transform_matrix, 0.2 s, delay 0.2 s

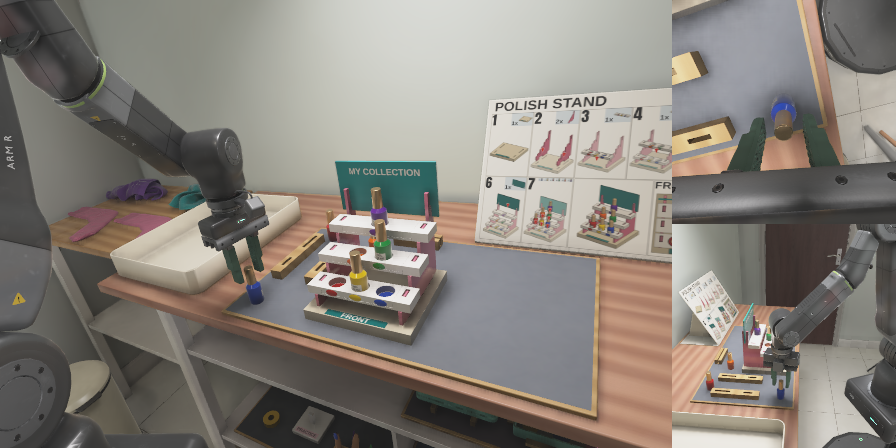R 451 -113 76, 0 0 -100, -82 57 0, 36. Base. Camera -164 -405 436, 90 17 -41, 11 -98 -16
matrix: -0.573 -0.819 -0.004 0.451 -0.819 0.573 0.001 -0.113 0.002 0.004 -1.000 0.076; gripper: 0.036
base: 0.000 0.000 0.000

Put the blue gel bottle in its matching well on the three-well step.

matrix: -0.574 -0.819 -0.003 0.451 -0.819 0.574 0.000 -0.114 0.001 0.002 -1.000 0.076; gripper: 0.000
